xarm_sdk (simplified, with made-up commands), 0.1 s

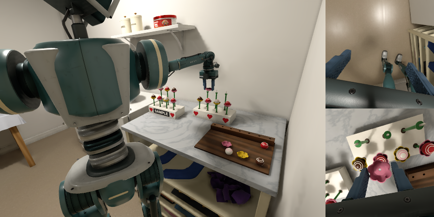R 298 -683 222, 4 -10 -99, -91 -42 1, 45. L 473 317 269, 0 0 -100, 0 -100 0, 110. Base. Camera -513 -33 508, 87 -32 -38, -38 -92 -8
right.set_servo_cartesian([298.3, -683.1, 222.1, 179.7, -6.4, -64.8])
right.set_gripper_position(348)
left.set_servo_cartesian([473.3, 317.3, 269.2, 180.0, 0.0, 0.1])
left.set_gripper_position(850)
base.move(0.0, 0.0, 0.0)

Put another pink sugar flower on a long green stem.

right.set_servo_cartesian([337.3, -711.6, 231.1, 179.6, -6.9, -62.8])
right.set_gripper_position(333)
left.set_servo_cartesian([473.3, 317.1, 269.0, 180.0, 0.0, 0.1])
base.move(0.0, -0.1, 0.0)
